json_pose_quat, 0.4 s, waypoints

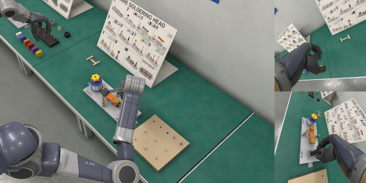R 545 -106 99, 0 -2 -100, 50 87 -1, 18, tips 15 29 124, 24 62 125, 7 63 126, -10 43 56, -22 42 51. L 481 399 192, 0 -1 -100, -97 -26 1, 48, tips 15 -15 124, 24 -78 125, 6 -78 125, -10 -40 66, -21 -39 60. Base. Camera 10 -756 1097, 45 49 -74, 73 -68 0
{"right": {"position": [0.545, -0.106, 0.099], "rotation": [0.001, 0.259, 0.966, -0.008], "gripper": 0.018, "thumb": [0.015, 0.029, 0.124], "index": [0.024, 0.062, 0.125], "middle": [0.007, 0.063, 0.126], "ring": [-0.010, 0.043, 0.056], "little": [-0.022, 0.042, 0.051]}, "left": {"position": [0.481, 0.399, 0.192], "rotation": [0.004, 0.793, -0.610, 0.000], "gripper": 0.048, "thumb": [0.015, -0.015, 0.124], "index": [0.024, -0.078, 0.125], "middle": [0.006, -0.078, 0.125], "ring": [-0.010, -0.040, 0.066], "little": [-0.021, -0.039, 0.060]}, "base": [0.000, 0.000, 0.000]}

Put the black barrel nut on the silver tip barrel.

{"right": {"position": [0.546, -0.105, 0.099], "rotation": [0.000, 0.627, 0.779, -0.005], "gripper": 0.003, "thumb": [0.017, 0.045, 0.120], "index": [0.022, 0.054, 0.123], "middle": [0.006, 0.055, 0.123]}, "left": {"position": [0.481, 0.398, 0.193], "gripper": 0.049}}
